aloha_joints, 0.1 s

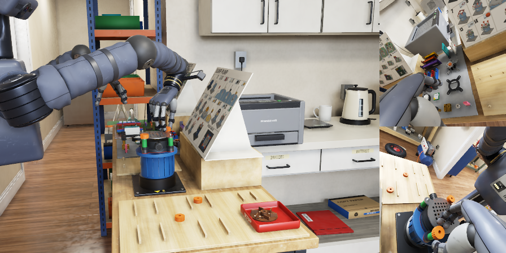R joints 111 -5 -128 49 142 -115 -164, 527 -55 193, -3 -2 -100, -89 -46 4, 30, tips 15 24 124, 24 70 125, 6 69 125, -10 40 66, -22 39 60. L joints 66 71 -42 126 70 -91 47, 471 306 240, 0 0 -100, -100 0 0, 96, tips 15 12 123, 21 -106 124, 4 -106 125, -13 -107 122, -28 -104 102. Torso joints 636. Base. Camera -62 -1149 446, 52 83 -20, 85 -53 -1
[1.157, 1.244, -0.734, 2.197, 1.226, -1.582, 0.818, 1.00, 0.015, 0.012, 0.123, 0.021, -0.106, 0.124, 0.004, -0.106, 0.125, -0.013, -0.107, 0.122, -0.028, -0.104, 0.102, 1.929, -0.080, -2.231, 0.855, 2.480, -2.009, -2.870, 0.32, 0.015, 0.024, 0.124, 0.024, 0.070, 0.125, 0.006, 0.069, 0.125, -0.010, 0.040, 0.066, -0.022, 0.039, 0.060, 0.636, 0.000, 0.000, 0.000]

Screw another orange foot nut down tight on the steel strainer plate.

[1.156, 1.246, -0.734, 2.197, 1.226, -1.579, 0.817, 1.00, 0.015, 0.012, 0.123, 0.021, -0.106, 0.124, 0.004, -0.106, 0.125, -0.013, -0.107, 0.122, -0.028, -0.104, 0.102, 1.929, -0.082, -2.228, 0.859, 2.464, -2.011, -2.889, 0.31, 0.016, 0.024, 0.124, 0.024, 0.070, 0.125, 0.006, 0.069, 0.125, -0.010, 0.040, 0.066, -0.022, 0.039, 0.060, 0.636, 0.000, 0.000, 0.000]
